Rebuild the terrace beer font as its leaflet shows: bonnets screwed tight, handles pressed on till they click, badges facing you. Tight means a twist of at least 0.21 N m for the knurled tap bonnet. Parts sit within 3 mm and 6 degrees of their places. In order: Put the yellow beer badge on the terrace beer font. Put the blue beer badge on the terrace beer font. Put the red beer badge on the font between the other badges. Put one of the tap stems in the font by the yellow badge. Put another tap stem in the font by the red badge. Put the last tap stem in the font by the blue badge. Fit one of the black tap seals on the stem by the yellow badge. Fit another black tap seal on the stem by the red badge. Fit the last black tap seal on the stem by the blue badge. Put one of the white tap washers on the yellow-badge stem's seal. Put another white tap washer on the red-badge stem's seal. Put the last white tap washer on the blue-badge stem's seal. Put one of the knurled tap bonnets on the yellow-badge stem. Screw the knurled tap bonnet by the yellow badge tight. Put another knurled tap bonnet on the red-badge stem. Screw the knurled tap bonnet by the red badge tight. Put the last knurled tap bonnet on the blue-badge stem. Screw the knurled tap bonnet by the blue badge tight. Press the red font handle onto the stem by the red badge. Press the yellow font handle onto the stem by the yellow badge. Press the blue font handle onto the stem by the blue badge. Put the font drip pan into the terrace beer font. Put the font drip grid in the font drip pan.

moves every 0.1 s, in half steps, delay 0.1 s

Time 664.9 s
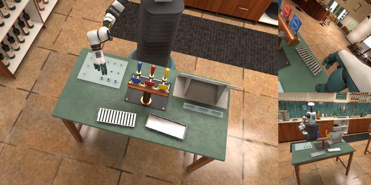C563 R459822461507597476528475407071t515504626i523592627m506587627r489541592l480536575e470802568

Rt500484497m498519498r499560531l491562530
Ri499506498r500543507l494553508
Rr501516498l499527495
Rr500508498l501510496
Rl500506497
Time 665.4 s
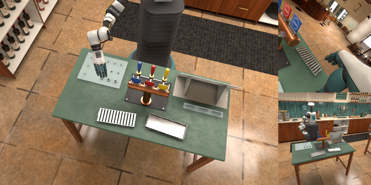C563 R459822461507597476528475407096t515488623i521606624m504606625r488604622l472600604e470802568

B499498501
B498496501
B497495502
B496493503
B495491504
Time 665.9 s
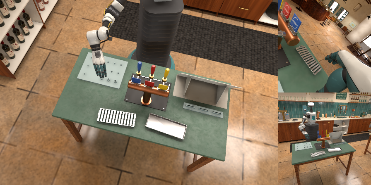C563 R458822461507597476528475407096t515488623i521606624m504606625r488607621l472604602e469802568

B494489504
B492487505
B491485506
B491484506
B490482507
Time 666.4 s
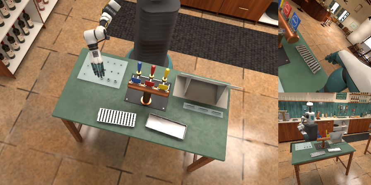C563 R453822463507597477530475408096t515488623i521606624m504606625r488607621l472604602e462802570

B489480508
B488479508
B487477509
B486476510
B485474510
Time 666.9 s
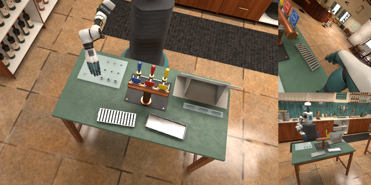C563 R446822464508597477533475409096t515488623i521606624m504606625r488607621l472604602e451802572

B485473510
B484471511
B483470512
B482469513
B482467513
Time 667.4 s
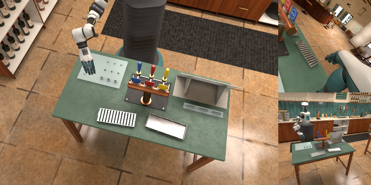C563 R437822467509597477537475410096t515488623i521606624m504606625r488607621l472604602e438802574

B481465513
B480465513
B480464514
B480464515
B479463515
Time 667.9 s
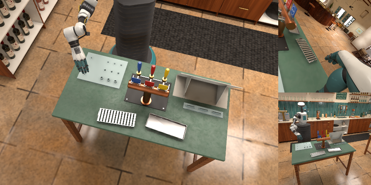C563 R425822469510597478542475412096t515488623i521606624m504606625r488607621l472604602e420802576

B478461515
B478461515
B478461515
B478460516
B478459516
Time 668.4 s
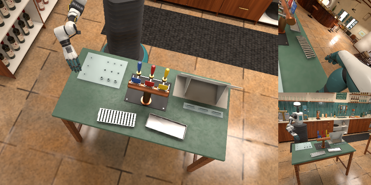C563 R412822470511597478547475415096t515488623i521606624m504606625r488607621l472604602e401802577

B477459516
B476458516
B477459516
B477458516
B477458517
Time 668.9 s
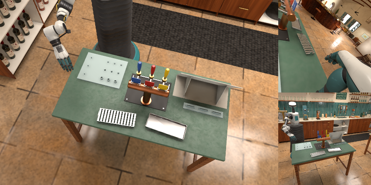C563 R398822471513597479552475418096t515488623i521606624m504606625r488607621l472604602e381802577

B477458517
B477459516
B477459516
B477459516
B477459516
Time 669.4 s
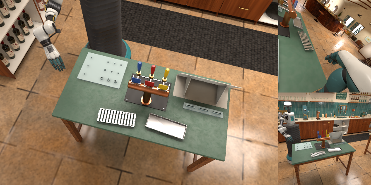C563 R384822471514597480557475421096t515488623i521606624m504606625r488607621l472604602e360802576

B478460516
B478460516
B479461515
B478461515
B479463514
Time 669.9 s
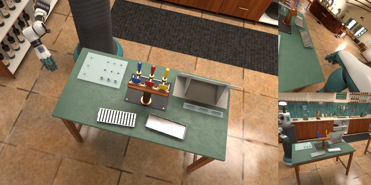C563 R371822470515597481561475425096t515488623i521606624m504606625r488607621l472604602e341802573

B480464514
B480464514
B481466514
B481467513
B482468513
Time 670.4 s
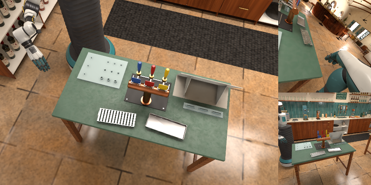C563 R359822469516597481565475428096t515488623i521606624m504606625r488607621l472604602e324802570

B483469512
B483470512
B484472511
B485473511
B486475510
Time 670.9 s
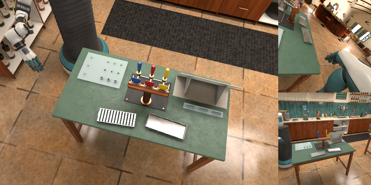C563 R349822467517597482568475431096t515488623i521606624m504606625r488607621l472604602e310802567

B487476509
B488478508
B488479508
B489481508
B490483507
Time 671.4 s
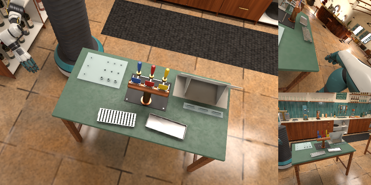C563 R342822466518597483570475433096t515488623i521606624m504606625r488607621l472604602e300802564

B491485506
B493487505
B494488505
B494490504
B495492503
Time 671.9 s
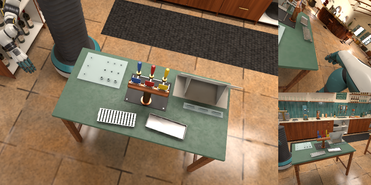C563 R338822464518597483571475434096t515488623i521606624m504606625r488607621l472604602e294802562

B496493502
B497495502
hold
hold
B501498500
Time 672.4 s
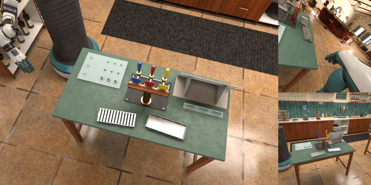C563 R336822464518597483572475435096t515488623i521606624m504606625r488607621l472604602e292802562

B502494501
B503490502
B504486503
B506482504
B507479505
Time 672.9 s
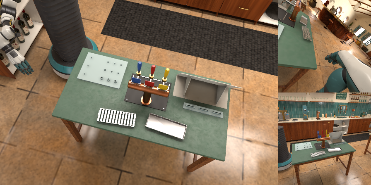C563 R334822459518597483572475435096t515488623i521606624m504606625r488607621l472604602e289802556

B508476506
B509473506
B511468507
B512465507
B512462508
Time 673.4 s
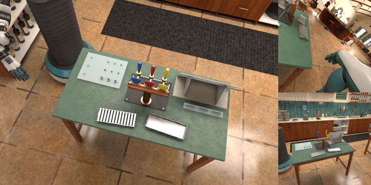C563 R330822446518597484574475437096t515488623i521606624m504606625r488607621l472604602e282802542

B513459509
B515456510
B516453510
B516450511
B517448511
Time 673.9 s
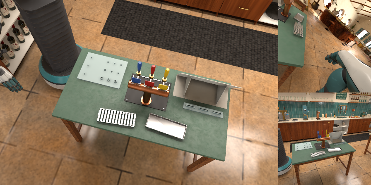C563 R323822425519597484576475440096t515488623i521606624m504606625r488607621l472604602e272802519

B518446512
B519444512
B519442513
B520440513
B521438513
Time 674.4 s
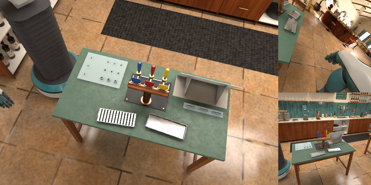C563 R316821398520597485579475443096t515488623i521606624m504606625r488607621l472604602e260802489

B521438513
B521436514
B521435514
B522434515
B522435514
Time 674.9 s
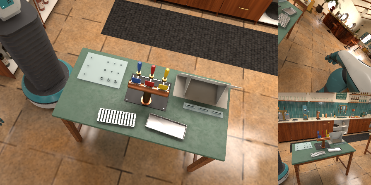C563 R309822367520597486581475447096t515488623i521606624m504606625r488607621l472604602e249802455

B522434514
B523433515
B523433515
B522433514
B521435514
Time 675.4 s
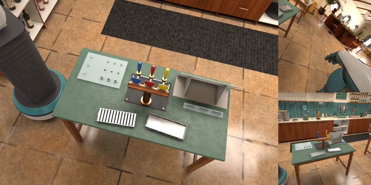C563 R303822334521597488584476452096t515488623i521606624m504606625r488607621l472604602e238802420

B522435514
B521437514
B521438514
B521439513
B520441512
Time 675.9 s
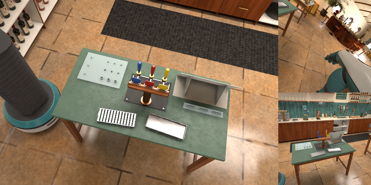C563 R300822303522597489586475456096t515488623i521606624m504606625r488607621l472604602e231802386

B519442513
B518445513
B518446512
B517449511
B516452510
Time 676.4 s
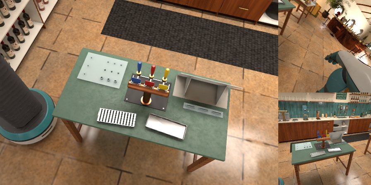C563 R298822276522597490588475460096t515488623i521606624m504606625r488607621l472604602e225802355

B515455509
B514457509
B513460509
B512462508
B511466507
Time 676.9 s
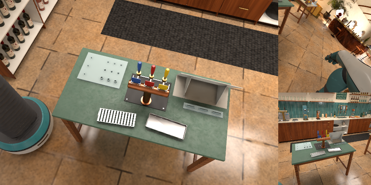C563 R297822255523597490590475463096t515488623i521606624m504606625r488607621l472604602e222802332

B510471507
B509473506
R502496507500500500500 B507477505
B506481504
B505484504
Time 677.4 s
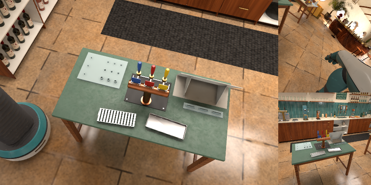C563 R297822243523597491590475465096t515488623i521606624m504606625r488607621l472604602e220802318

B504488503
B503491502
B502495501
B501498501
B503496505
